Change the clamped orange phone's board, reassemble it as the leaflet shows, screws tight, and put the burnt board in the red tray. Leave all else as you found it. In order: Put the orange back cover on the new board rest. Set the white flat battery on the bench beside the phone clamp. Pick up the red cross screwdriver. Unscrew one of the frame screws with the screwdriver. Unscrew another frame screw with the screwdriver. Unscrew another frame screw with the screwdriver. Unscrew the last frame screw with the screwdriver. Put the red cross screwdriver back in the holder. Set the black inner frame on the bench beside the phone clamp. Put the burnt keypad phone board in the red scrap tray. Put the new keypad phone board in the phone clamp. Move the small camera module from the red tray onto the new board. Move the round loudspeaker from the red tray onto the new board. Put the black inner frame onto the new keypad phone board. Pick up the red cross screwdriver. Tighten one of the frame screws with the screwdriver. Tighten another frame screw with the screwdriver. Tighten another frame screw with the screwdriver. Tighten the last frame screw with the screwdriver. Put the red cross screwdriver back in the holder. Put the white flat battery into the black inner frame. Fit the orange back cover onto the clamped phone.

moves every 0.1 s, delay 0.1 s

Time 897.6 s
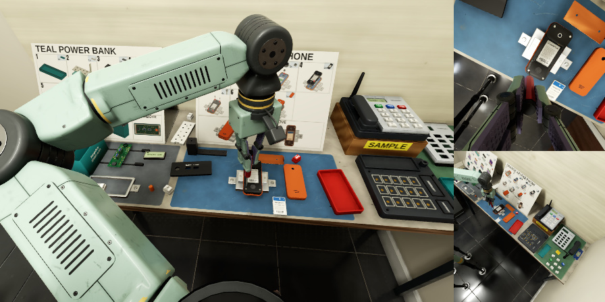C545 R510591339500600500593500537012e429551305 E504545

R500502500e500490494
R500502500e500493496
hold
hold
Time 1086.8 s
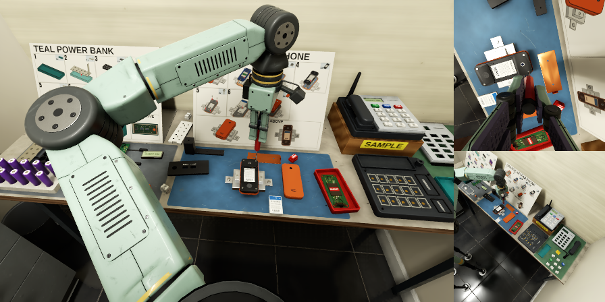C545 R519593364500600501547499588013e443552319 E504545

R501504500500562501500e500500500
R500504500499561500500e500501501
R500504500499561500500e500500500
R500503500500556500500e500498499
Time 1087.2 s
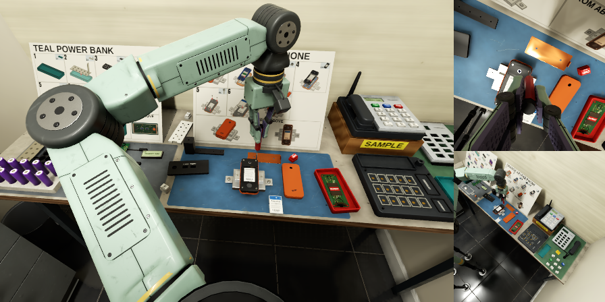C545 R519593364500600500598500521013e443551319 E504545

R500501500500536501500
R500499500500515501500
R500498500
R500497500500497500500
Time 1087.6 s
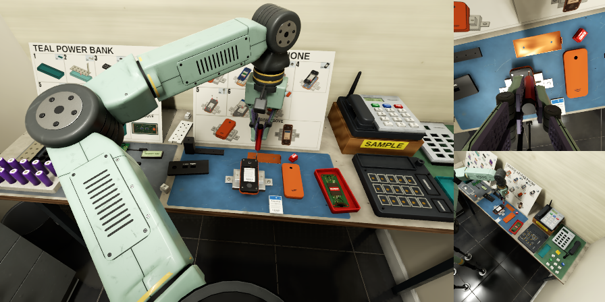C545 R519592364500600500595500469013e443551319 E504545

R500498500500477500500
R499500501500455500500
R499500500500442500500e499488494
R499499500500441499500
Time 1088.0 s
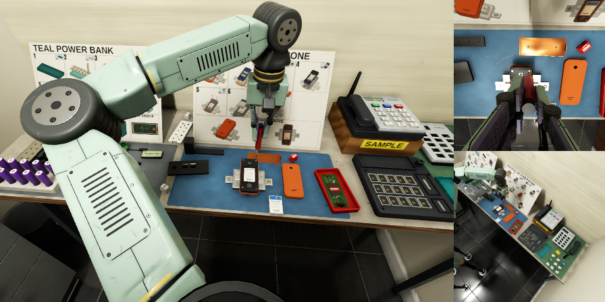C545 R519592364499600500600501501013e444547318 E504545

R499500500500441500500
R499500500500441500500e501489495
R500500500500440500500e500495497
R500500499500440499500e499500499
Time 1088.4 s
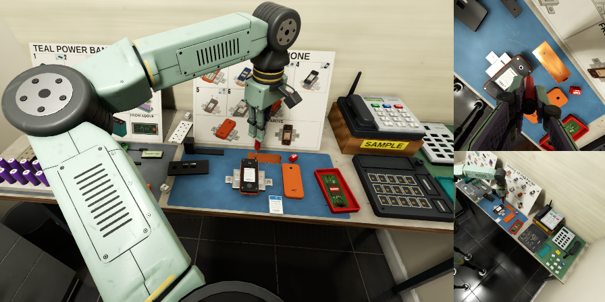C545 R519592364500600500557500583013e444542315 E504545

R499500499500441500500e499500499
R499500499500442500500e499502500
R500500500500442500500e500500500
R500500500500440500500e500501501
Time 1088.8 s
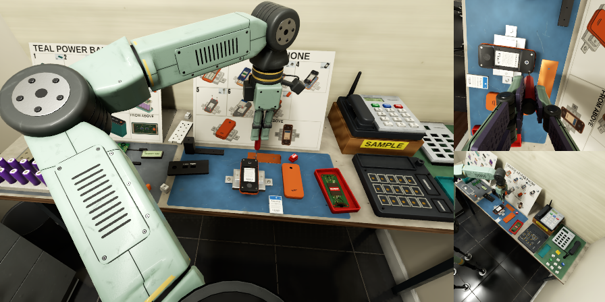C545 R518592364500600500475500597013e443542315 E504545

R500500499500441500500e500499500
R500500499500441500500e500500500
R500500499500441500500e500499499
R501500499500440500500e500504502
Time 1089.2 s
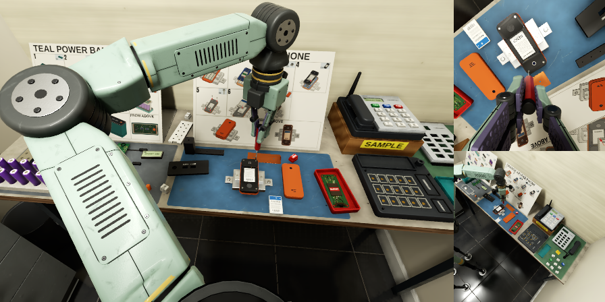C545 R518592364500600500416500555013e443542315 E504545

R501500500500441500500e501500501
R501500500500441500500e501502502
R501500500500439500500e501497499
R501500500500441500500e501495498
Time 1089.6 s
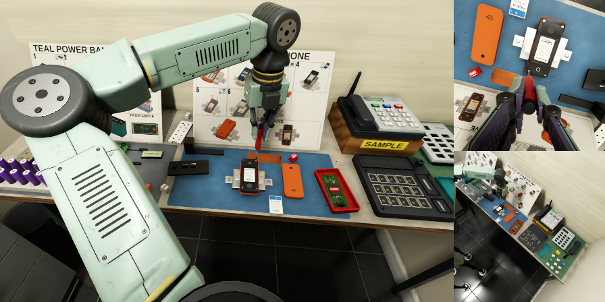C545 R519592363500600500404500471013e443543315 E504545

R500500500500440500500e500501501
R500500500500444500500e500502501
R500501500500464500500
R500502500500487500500
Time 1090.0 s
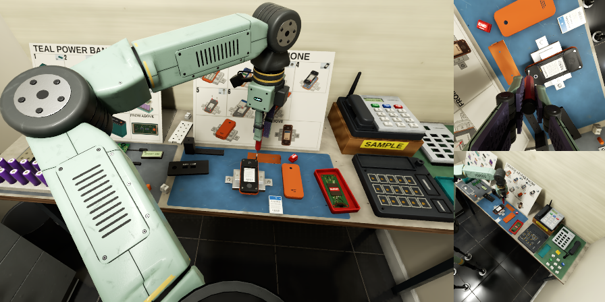C545 R519592363500600500457500409013e443542315 E504545

R500503500
R500505500500500500500
hold
hold
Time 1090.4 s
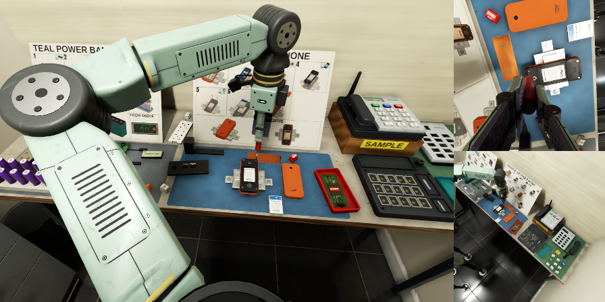C545 R519593363500600500468500405013e443542315 E504545

R500503500499524500500
R500503500499547500500
R499503500499559500500
R499503500499559500500e497524509
